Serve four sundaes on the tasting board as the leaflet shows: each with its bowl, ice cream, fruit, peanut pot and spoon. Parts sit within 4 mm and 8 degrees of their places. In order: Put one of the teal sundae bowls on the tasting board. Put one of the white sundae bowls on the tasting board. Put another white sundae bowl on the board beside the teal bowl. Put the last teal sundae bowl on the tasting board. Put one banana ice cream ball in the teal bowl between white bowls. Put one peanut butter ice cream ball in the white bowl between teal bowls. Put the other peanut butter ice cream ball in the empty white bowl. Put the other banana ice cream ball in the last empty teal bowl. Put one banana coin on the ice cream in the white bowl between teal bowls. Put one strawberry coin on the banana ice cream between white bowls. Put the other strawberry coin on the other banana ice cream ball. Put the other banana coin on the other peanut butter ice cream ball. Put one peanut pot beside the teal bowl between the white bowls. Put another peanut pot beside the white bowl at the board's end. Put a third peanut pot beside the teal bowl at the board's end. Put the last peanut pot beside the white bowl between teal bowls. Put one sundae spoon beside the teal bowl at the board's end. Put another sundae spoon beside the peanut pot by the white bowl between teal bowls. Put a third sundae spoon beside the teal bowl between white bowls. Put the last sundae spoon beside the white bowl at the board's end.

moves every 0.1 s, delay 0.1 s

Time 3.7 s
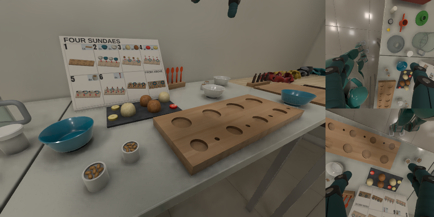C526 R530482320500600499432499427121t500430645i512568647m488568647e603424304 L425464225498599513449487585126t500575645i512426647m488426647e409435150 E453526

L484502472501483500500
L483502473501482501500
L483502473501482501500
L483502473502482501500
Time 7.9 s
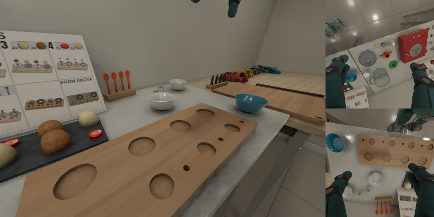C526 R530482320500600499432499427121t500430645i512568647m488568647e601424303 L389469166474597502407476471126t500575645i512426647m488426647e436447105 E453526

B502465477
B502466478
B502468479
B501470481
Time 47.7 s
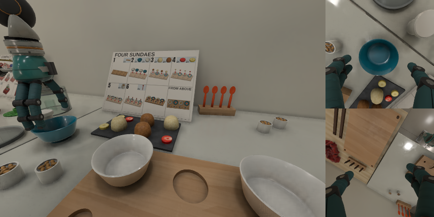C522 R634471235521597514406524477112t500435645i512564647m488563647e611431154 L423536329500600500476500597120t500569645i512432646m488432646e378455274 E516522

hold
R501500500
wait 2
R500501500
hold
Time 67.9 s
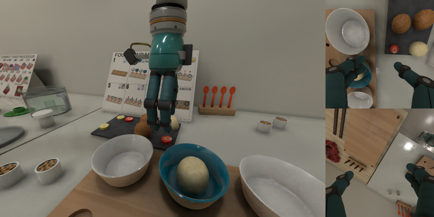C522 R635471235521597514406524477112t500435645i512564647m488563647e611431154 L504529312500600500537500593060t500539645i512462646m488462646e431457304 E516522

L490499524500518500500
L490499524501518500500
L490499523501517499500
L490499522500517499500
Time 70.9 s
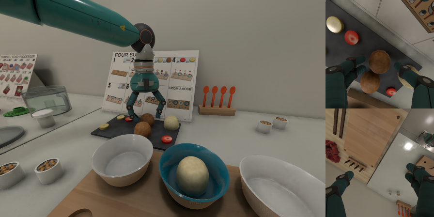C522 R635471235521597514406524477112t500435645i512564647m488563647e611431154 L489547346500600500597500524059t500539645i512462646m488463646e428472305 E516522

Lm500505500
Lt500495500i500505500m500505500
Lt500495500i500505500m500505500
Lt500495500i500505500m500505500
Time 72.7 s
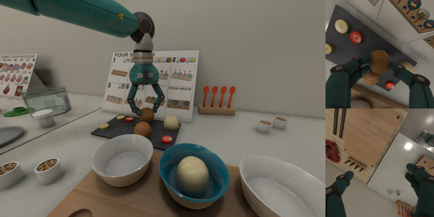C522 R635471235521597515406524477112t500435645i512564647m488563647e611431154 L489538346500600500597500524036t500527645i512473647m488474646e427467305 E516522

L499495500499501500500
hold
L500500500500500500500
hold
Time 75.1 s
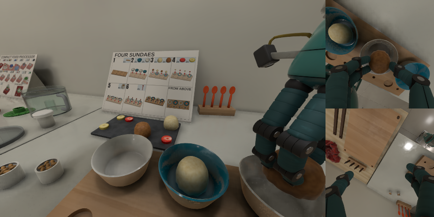C522 R635471235521597514406524477112t500435645i512564647m488563647e611431154 L544531280500600500597500524036t500527645i512473647m488474646e472459299 E516522

hold
L500500500
hold
hold
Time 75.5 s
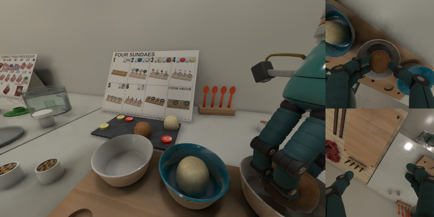C522 R635471235521597514406524477112t500435645i512564647m488563647e611431154 L544535280500600500597500524036t500527645i512473647m488474646e473462299 E516522

hold
L498503500
L497505500
L498507500
L500509501
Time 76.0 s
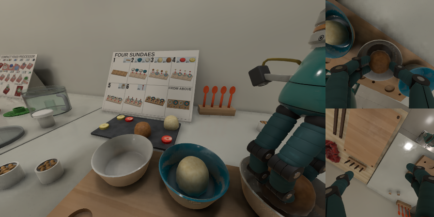C522 R635471235521597514406524477112t500435645i512564647m488563647e611431154 L543537280500600500597500524036t500527645i512473647m488474646e473464299 E516522

L500509500i500508498
L500507500
L500504500
hold
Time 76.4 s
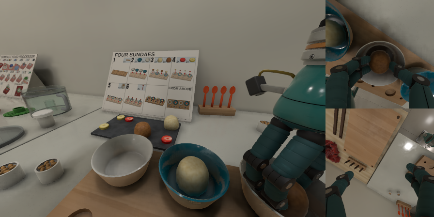C522 R635471235521597514406524477112t500435645i512564647m488563647e611431154 L543540280500600500597500524036t500527645i512473647m488474646e473465299 E516522

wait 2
Lt500496499i500504499m500503499
L500499500t500500501i500500501m500500501
L500493500t500502500i500498500m500498500
L500487500t500503500i500497500m500497500
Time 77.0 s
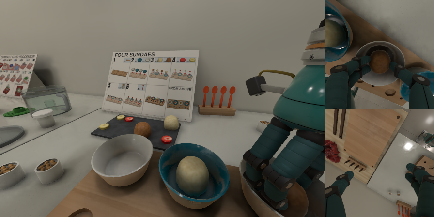C522 R635471235521597514406524477112t500435645i512564647m488563647e611431154 L543539280500600500597500524038t500528646i512472647m488473647e473465299 E516522

L500478500t500504499i500497499m500496499
L500474500t500503500i500497500m500496500
L500483500t500502500
hold
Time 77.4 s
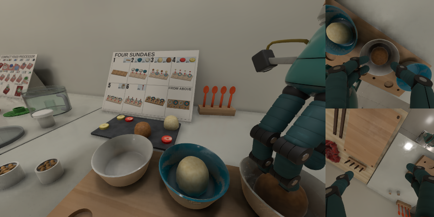C522 R635471235521597515406524477112t500435645i512564647m488563647e611431154 L544530280501600500597499524045t500532645i512469647m488470646e472460299 E516522

hold
hold
L485499514500496500500t500504500i500496500m500496500
L469498528500492500500t500507500i500493500m500493500
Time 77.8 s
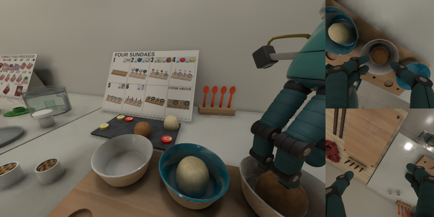C522 R635471235521597514406524477112t500435645i512564647m488563647e611431154 L543530280500600500597500525046t500532645i512469647m488469647e472460299 E516522

L461499535500490500500
L460499536500489501500e457495509
L460499536500489501500e458495506
L461498536500490500500e458497504
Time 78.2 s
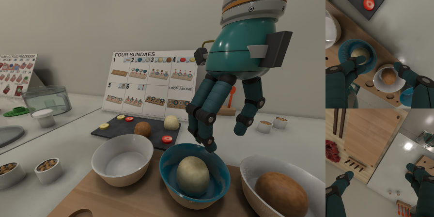C522 R635471235521597515406524477112t500435645i512564647m488563647e611431154 L523529298500600500591500542059t500539645i512462647m488462647e450458304 E516522

L460499536500490500500
L459499537500489501500
L460499537500489501500
L461501536500488500500
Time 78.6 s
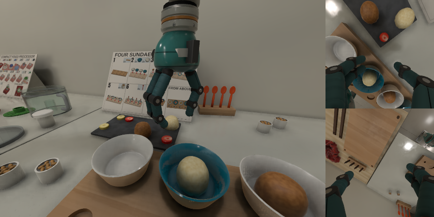C522 R635471235521597515406524477112t500435645i512564647m488563647e611431154 L508528312500600500584500554059t500539645i512462647m488462647e436458305 E516522

L461505536500489500500
L462511534500490501500
L471520526500492501500
L481525517501495500500
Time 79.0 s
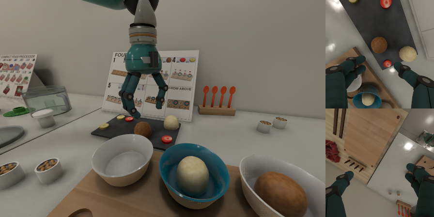C522 R635471235521597515406524477112t500435645i512564647m488563647e611431154 L490534328500600499574501568059t500539645i512462647m488462647e421461303 E516522

L491517509501497500500
hold
L501501499
hold
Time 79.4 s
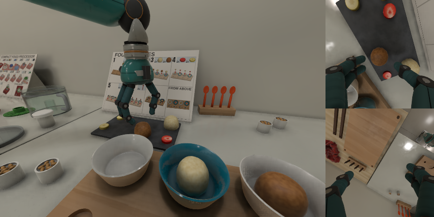C522 R635471235521597515406524477112t500435645i512564647m488563647e611431154 L487538330500600500572500570059t500539645i512462647m488462647e420463303 E516522

hold
hold
L501508500
L501516499
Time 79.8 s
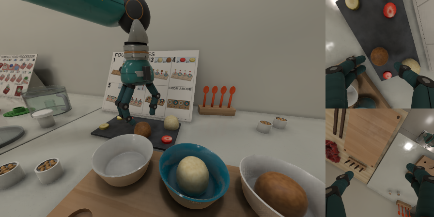C522 R635471235521597515406524477112t500435645i512564647m488563647e611431154 L488539330500600500572500570059t500539645i512462647m488462647e420464303 E516522

L500516499
L500512500e502502501
L500510500
L500508500
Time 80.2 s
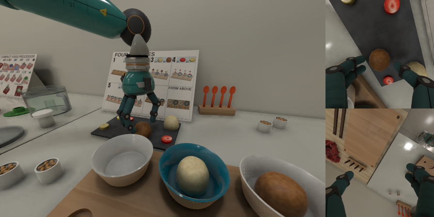C522 R635471235521597514406524477112t500435645i512564647m488563647e611431154 L488545330500600500572500570059t500539645i512462647m488462647e421466304 E516522

L500505500
hold
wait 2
Lt500495500i500505500m500505500
hold
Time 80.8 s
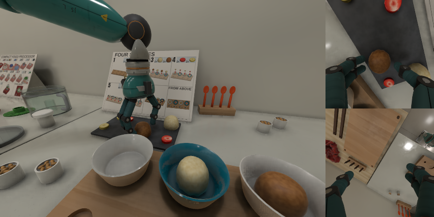C522 R635471235521597514406524477112t500435645i512564647m488563647e611431154 L488547330500600500572500570058t500538645i512463647m488463647e421467304 E516522

Lt500495500i500505500m500505500
Lt500495500i500505500m500505500
Lt500495500i500505500m500505500
Lt500495500i500505500m500505500
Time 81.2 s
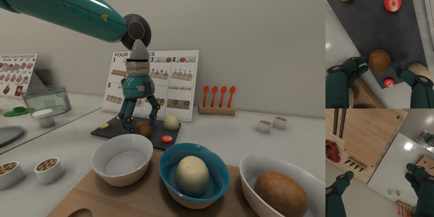C522 R635471235521597514406524477112t500435645i512564647m488563647e611431154 L488547330500600500572500570046t500532646i512469647m488469647e421467304 E516522

Lt500495500i500505500m500505500
Lt500495500i500506500m500505500
Lt500500499i500501500m500505500
Lt500498499i500502499m500501499
Lt500494499i500504499m500503499
Lt500490498i500507498m500505498
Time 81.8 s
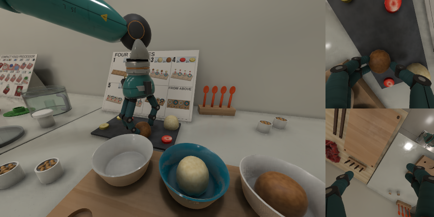C522 R635471235521597514406524477112t500435645i512564647m488563647e611431154 L488547330500600500572500570039t500529645i512472647m488473646e421467304 E516522

Lt500489498m500506499
L500499500i500508498
L500495500m500506499
L500489500
L500482500m500507498
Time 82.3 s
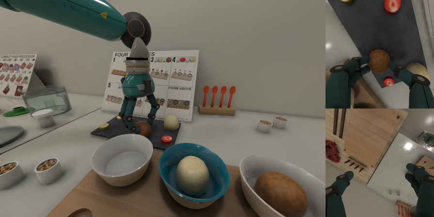C522 R635471235521597514406524477112t500435645i512564647m488563647e611431154 L488545330500600500572500570037t500528645i512472647m488473647e421466304 E516522

L500476500
L500479500
L499490500
L500498500
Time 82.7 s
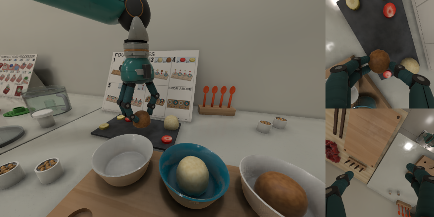C522 R635471235521597515406524477112t500435645i512564647m488563647e611431154 L488537330500600500572500570037t500528646i512472647m488474646e420462303 E516522

hold
hold
L499486490
L499473479
L498475467500501500500
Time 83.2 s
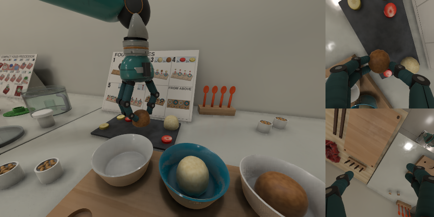C522 R635471235521597514406524477112t500435645i512564647m488563647e611431154 L487532327500600500572500570037t500528646i512472647m488474646e418458302 E516522

L498485458
L498491454
L497494454e493489495
L497501456
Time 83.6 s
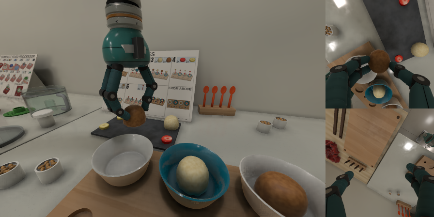C522 R635471235521597514406524477112t500435645i512564647m488563647e611431154 L487526309500600501572499569037t500528646i512472647m488474646e413454299 E516522

L498509460
L499519475
L500526491
L500519498
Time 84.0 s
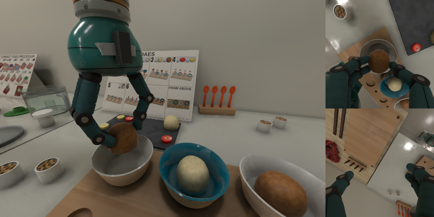C522 R635471235521597515406524477112t500435645i512564647m488563647e611431154 L486532295500600501572499569037t500528646i512472647m488474646e414457300 E516522

hold
hold
hold
L500503501
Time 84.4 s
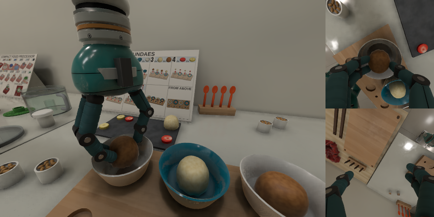C522 R635471235521597515406524477112t500435645i512564647m488563647e611431154 L486535295500600500572500569037t500528646i512472647m488474646e414457300 E516522

L500506501
L500507501
L500508500
L500508500
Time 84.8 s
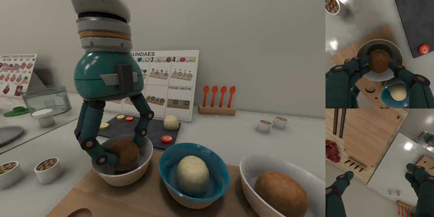C522 R635471235521597514406524477112t500435645i512564647m488563647e611431154 L486537295500600500572500569037t500528646i512472647m488474646e414459301 E516522

L500507500
L500504500
hold
hold
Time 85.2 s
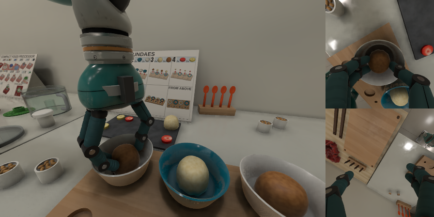C522 R635471235521597514406524477112t500435645i512564647m488563647e611431154 L486540295500600500572500569037t500528646i512472647m488474646e415460301 E516522

Lt500495499i500504499m500503499
L500498500t500499500i500500501m500500501
L500493500t500502500i500498500m500498500
L500486500t500503500i500497500m500497500
L500479500t500504499i500497499m500497499
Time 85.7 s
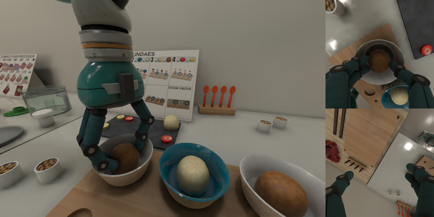C522 R635471235521597514406524477112t500435645i512564647m488563647e611431154 L486538295500600500572500569040t500529646i512471647m488472647e414459301 E516522

L500475500t500503500i500498500m500497500e498483495
L500483500
hold
Lm500499500
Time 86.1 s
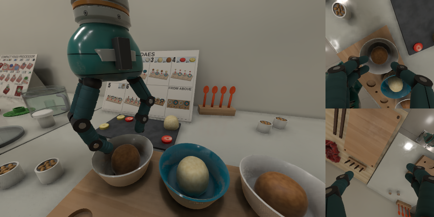C522 R635471235521597515406524477112t500435645i512564647m488563647e611431154 L486530295500600500572500569046t500532646i512468647m488470647e413454299 E516522

hold
L500499500 E497500
E481500
L500500500 E453500
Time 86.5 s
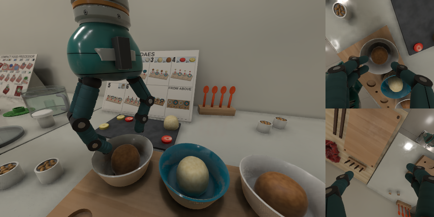C522 R635471236521597515406524476112t500435645i512564647m488563647e611431155 L485530295500600500572500570046t500533646i512468647m488469647e413454299 E515522

E423500
E406500
E410500
E434500
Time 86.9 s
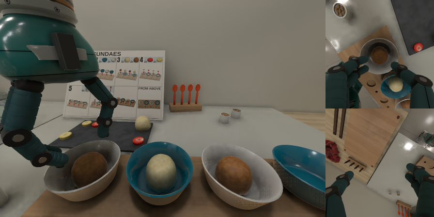C522 R626471277515597520418524448112t500435645i512564647m488563647e629431193 L466530286500600500546500589047t500533646i512468647m488469647e396454267 E497522

hold
hold
hold
hold
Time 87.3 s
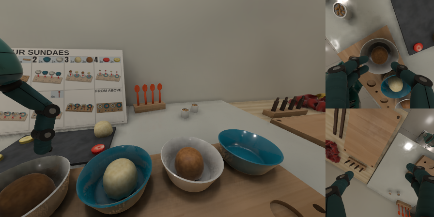C522 R616471297511597523428524435112t500435645i512564647m488563647e634431215 L457530279500600500530500595047t500533646i512468647m488469647e391454248 E487522

hold
hold
L500500503t500501500m500499500
L499499518500502500500t500507500i500494500m500493500
L499499534500505500500
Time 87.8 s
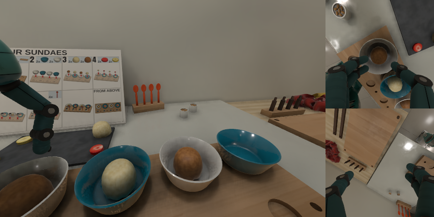C522 R616471297511597523428524434112t500435645i512564647m488563647e634431215 L456530280500600500530500595047t500533646i512468647m488468647e391454248 E487522

L500499543500506500500t500505500
L499498546500506500500
L499497547501506500500
L499498547501506500500i500499500
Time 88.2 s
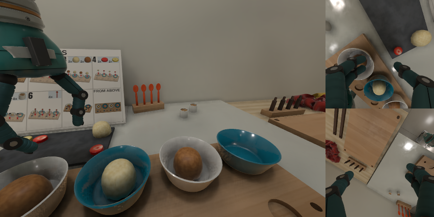C522 R616471297511597523428524434112t500435645i512564647m488563647e634431215 L456529299500600499539501592059t500539646i512463647m488462647e396457254 E487522

L499500547501507500500
L499502547501507500500
L499506546501507500500
L499512542501506500500
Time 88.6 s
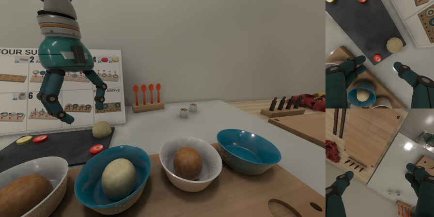C522 R616471297511597523428524434112t500435645i512564647m488563647e634431215 L455529320500600499548501588059t500539646i512462647m488462647e406461262 E487522

L499520530501504501500
L499524518501502501500
L500516508501501500500
L500505502
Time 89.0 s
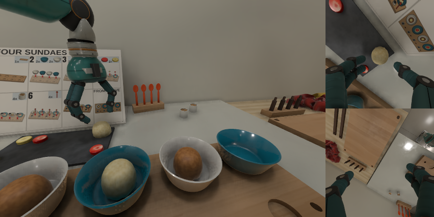C522 R616471297511597523428524434112t500435645i512564647m488563647e634431215 L455538331500600499553501585059t500539646i512462647m488462647e416468269 E487522

hold
hold
L500509499501500500500
L501517499
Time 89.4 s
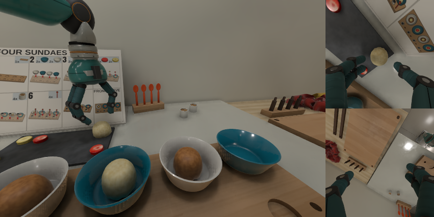C522 R616471297511597523428524434112t500435645i512564647m488563647e634431215 L455539331500600500553500585059t500539646i512462647m488462647e416469269 E487522

L500516499
L500511500
L500510500
L501509500e502501501
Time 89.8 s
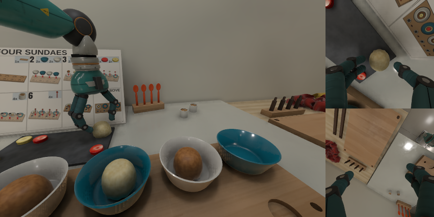C522 R616471297511597523428524434112t500435645i512564647m488563647e634431215 L455545331500600500553500585059t500539646i512462647m488462647e416472269 E487522

hold
hold
L500500500
hold
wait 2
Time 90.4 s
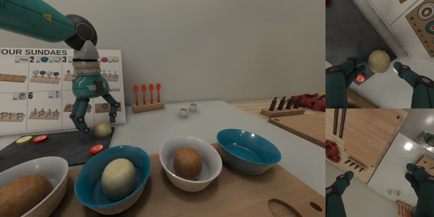C522 R616471297511597523428524434112t500435645i512564647m488563647e634431215 L455547331500600500553500585059t500539646i512462647m488462647e416472269 E487522

Lt500495500i500505500m500505500
hold
Lt500495500i500505500m500505500
Lt500495500i500505500m500505500
Lt500495500i500505500m500505500
Lt500495500i500506500m500505500
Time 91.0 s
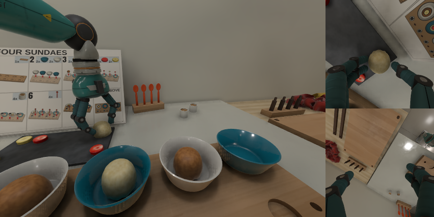C522 R616471297511597523428524434112t500435645i512564647m488563647e634431215 L455547331500600500553500585047t500532646i512468647m488468647e416472269 E487522

Lt500494500i500506500m500505500
Lt500494500i500506500m500505500
Lt500499500i500501500m500505500
Lt500496499i500503499m500502500
Lt500493498i500506498m500504499
Lt500489497i500508498m500506498
Lt500490497
Lt500490497i500509498m500507498
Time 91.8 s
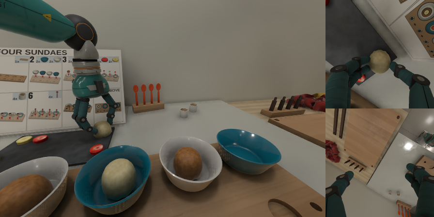C522 R616471297511597523428524434112t500435645i512564647m488563647e634431215 L455547331500600500553500585038t500528646i512472647m488473647e416472269 E487522

L500495500
L500489500
L500482500
L500476500
L500478500
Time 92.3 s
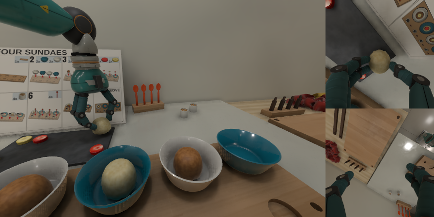C522 R616471297511597523428524434112t500435645i512564647m488563647e634431215 L455541331500600500553500585037t500528645i512472647m488473646e416468269 E487522

L500490500
hold
L500500500
hold
